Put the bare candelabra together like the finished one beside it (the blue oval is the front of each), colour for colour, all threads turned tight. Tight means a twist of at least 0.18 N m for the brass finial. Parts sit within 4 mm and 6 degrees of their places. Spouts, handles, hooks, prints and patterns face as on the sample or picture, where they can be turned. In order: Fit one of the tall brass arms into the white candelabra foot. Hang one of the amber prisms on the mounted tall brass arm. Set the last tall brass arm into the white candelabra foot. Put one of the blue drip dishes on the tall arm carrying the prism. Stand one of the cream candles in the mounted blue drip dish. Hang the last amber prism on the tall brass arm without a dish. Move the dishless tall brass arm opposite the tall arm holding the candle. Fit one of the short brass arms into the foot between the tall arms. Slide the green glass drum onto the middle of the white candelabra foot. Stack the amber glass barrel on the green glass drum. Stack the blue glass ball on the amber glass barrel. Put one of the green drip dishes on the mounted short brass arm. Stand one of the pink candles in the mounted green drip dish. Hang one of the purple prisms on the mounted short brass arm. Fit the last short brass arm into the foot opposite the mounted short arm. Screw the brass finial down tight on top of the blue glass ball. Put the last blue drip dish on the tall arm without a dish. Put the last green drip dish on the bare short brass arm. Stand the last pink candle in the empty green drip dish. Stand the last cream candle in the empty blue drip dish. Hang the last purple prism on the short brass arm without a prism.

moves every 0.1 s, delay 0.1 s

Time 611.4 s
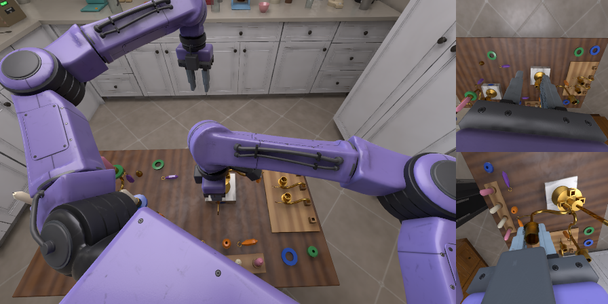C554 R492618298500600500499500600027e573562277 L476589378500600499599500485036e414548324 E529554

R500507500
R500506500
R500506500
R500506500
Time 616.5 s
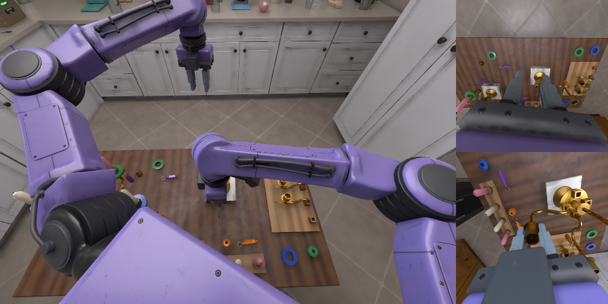C554 R493626298500600500498500600027e574565277 L476589378500600499599500485036e414548324 E529554

hold
R500501500500500500514
hold
hold
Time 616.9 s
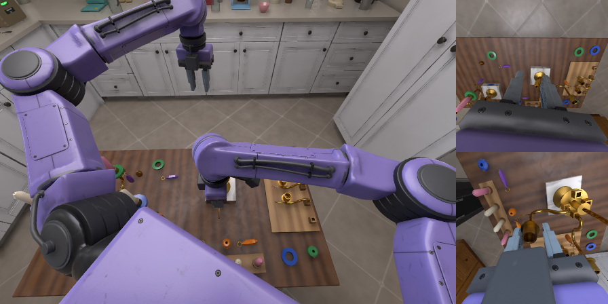C554 R493626299500600500498500600041e574566278 L476589378500600499599500485036e414548324 E529554

R500500499
R500493499
R500479499
R502468501500499500500e503484497
R506466502500496501500
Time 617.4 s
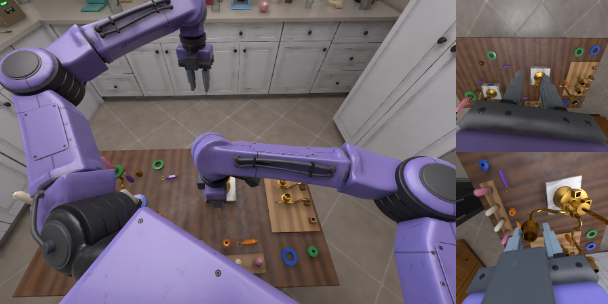C554 R493624298500600500498500600041e574564277 L476589378500600499599500485036e414548324 E529554

R516475504499492502500
R532491507499486503500
R548509507499481504539e547528486
R560526504499477505500e557544479
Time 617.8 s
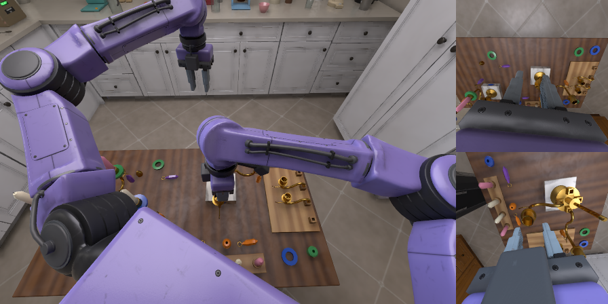C554 R498615300498600499490501599041e579561276 L476589378500600499599500485036e414548324 E529554

R566538498499475505500e560550470
R567546490498474505500e558554461
R564549482498474505500e553551454
R560551475497474505500e547549448
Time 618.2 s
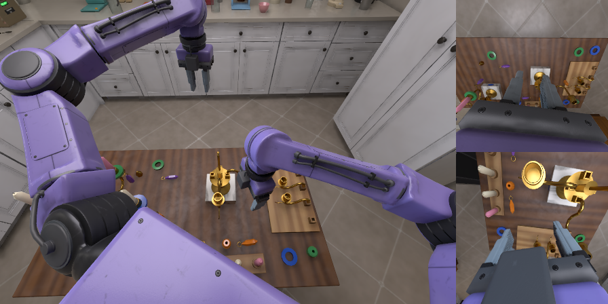C554 R518626300492600497463500593080e598577267 L476589378500600499599500485036e414548324 E529554

R556553468497475504500e540544444
R552554462496475504500e534541440
R548554456496475504500e528535438
R543554451496476503500e523529438
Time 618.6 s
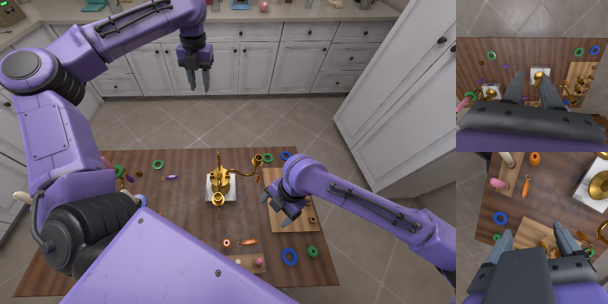C554 R538644291488599490437500577080e613593248 L476589378500600499599500485036e414548324 E529554

R537554448496477503500e517523440
R531553448496478502500e512518445
R523549454496481502500e506515455
R515542465497485502500
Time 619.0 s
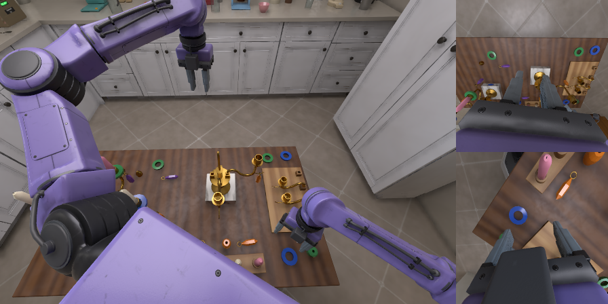C554 R552662274488598482418500557080e620602228 L476589378500600499599500485036e414548324 E529554

R508532478498490501500
R504518489499494500500
hold
hold
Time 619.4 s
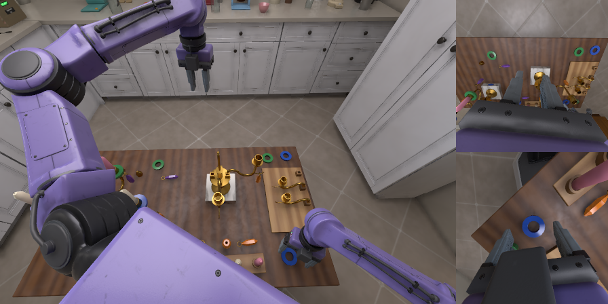C554 R556674265489597478411500545080e621606219 L476589378500600499599500485036e414548324 E529554

R500500500
hold
R500502501
R499512502
R499524503
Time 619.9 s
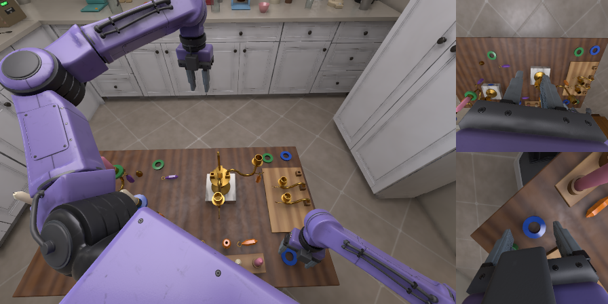C554 R556675265489597478410500544080e621606219 L476589378500600499599500485036e414548324 E529554

R499530502e492515500
R499529501e493514498
R499519500e495510498
R500510500
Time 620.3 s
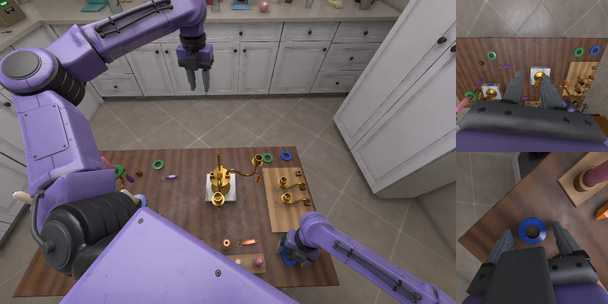C554 R555684265489597477410500544080e619610220 L476589378500600499599500485036e414548324 E529554

hold
hold
hold
R500499500500500500460
R500499500500500500460
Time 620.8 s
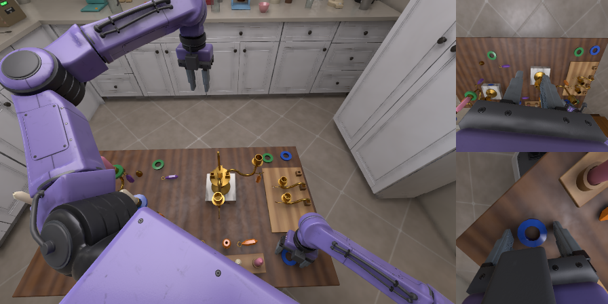C554 R555686265489597478410500544080e618611219 L476589378500600499599500485036e414548324 E529554

R500500500500500500460
R500500500500500500490
R500500500500500500490
R500500500500500500490
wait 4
R500486501500502500500
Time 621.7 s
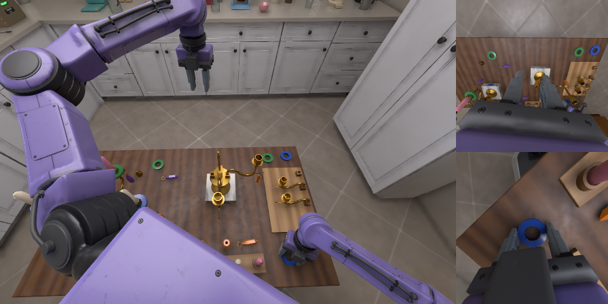C554 R555686265489597477410500544055e618611220 L476589378500600499599500485036e414548324 E529554

R499471503500504500500
R494453512500512500500e507484508
R489444522499520500500e506482517
R483438534499527501500e502481528
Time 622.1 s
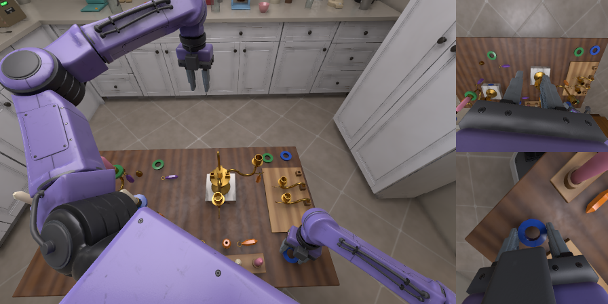C554 R554675268488597479414500551055e620608220 L476589378500600499599500485036e414548324 E529554

R481438541499530501500e500477536
R479438546499531501500e497476540
R478439548499531500500e494474543
R477440550499532500500e491472543
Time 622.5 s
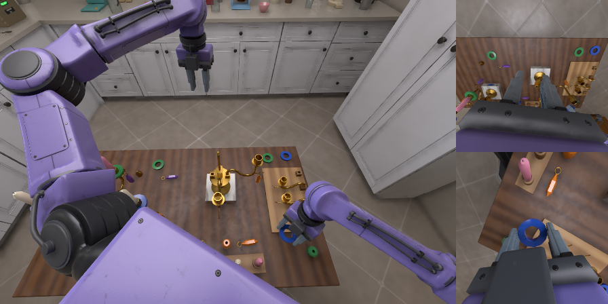C554 R548654281480597483437501578055e620600231 L476589378500600499599500485036e414548324 E529554

R477441550499532501500e488470542
R477441551500533501500e486467540
R476442552500533501500e483466539
R476443553500533501500e480463538
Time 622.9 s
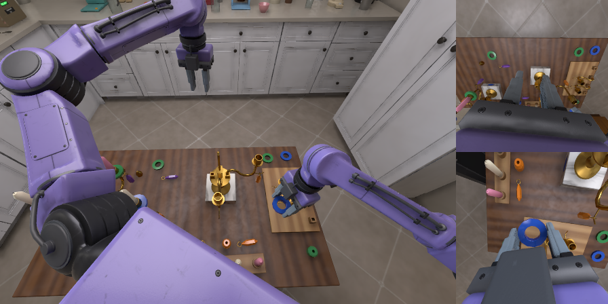C554 R540634299475596491470501596055e616590246 L476589378500600499599500485036e414548324 E529554

R476443553500534501500e477460536
R476445553500535501500e474461533
R477448553500535501500e471461530
R479457549500533501500e471467526
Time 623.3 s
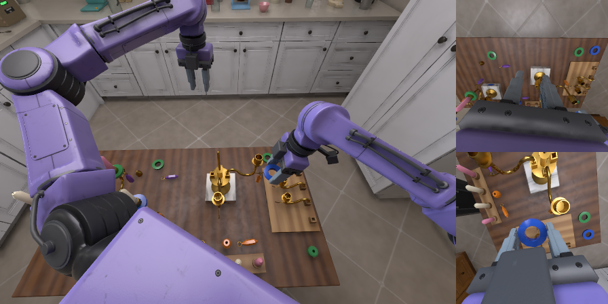C554 R532615317473596501510502599055e609577258 L476589378500600499599500485036e414548324 E529554

R482469542501530501500
R487486531501525501500
R492499520501518501500
R497505510500511500500
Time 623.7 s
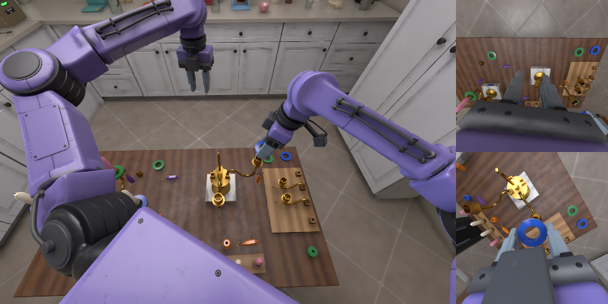C554 R526606330474596510543502590055e600568266 L476590378500600499599500485036e414549324 E529554

hold
hold
hold
hold
R499512500501500500500
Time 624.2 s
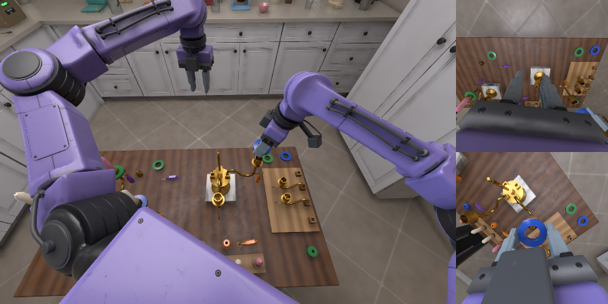C554 R525607332475596511549502587055e598567267 L476590378500600499599500485036e414549324 E529554

R499524499e503516499
R498531499e502521500
R499529499
R499520500
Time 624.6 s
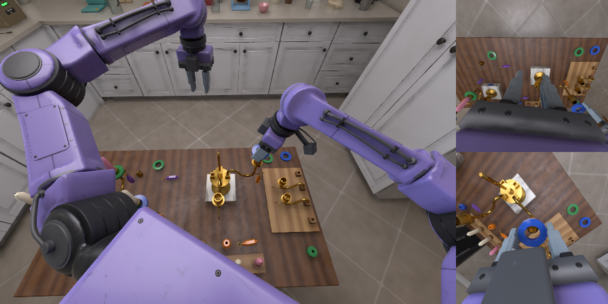C554 R525615332475596512549502587055e598571267 L476590378500600499599500485036e414549324 E529554

hold
R499503499501500500500
hold
hold
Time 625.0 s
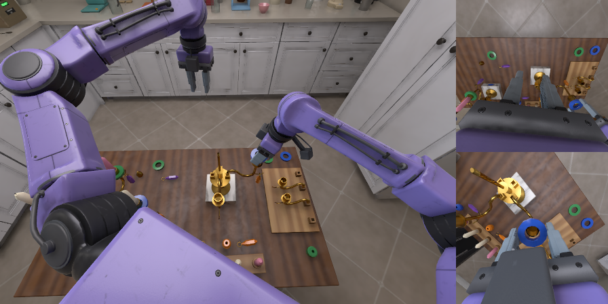C554 R524619332475596513549501587055e599574267 L476590378500600499599500485036e414549324 E529554

hold
R501500500
R501503500499500500500
R501505500
R500507500
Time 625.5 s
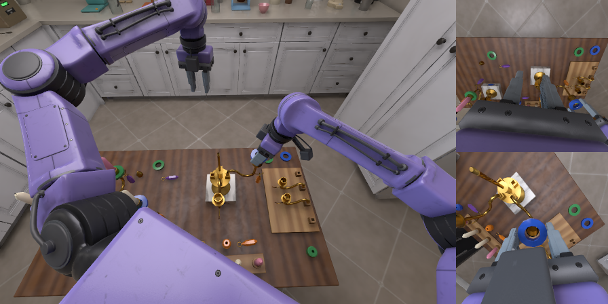C554 R525620332475596512549502587055e599574267 L476590378500600499599500485036e414549324 E529554

R500507500
R499507500
R499507500
R499507500
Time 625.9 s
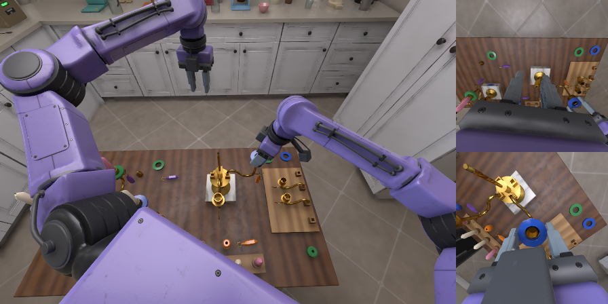C554 R524622332475596512549502587055e599575267 L476590378500600499599500485036e414549324 E529554

R500507500
R500507500
R500507500
R500507499
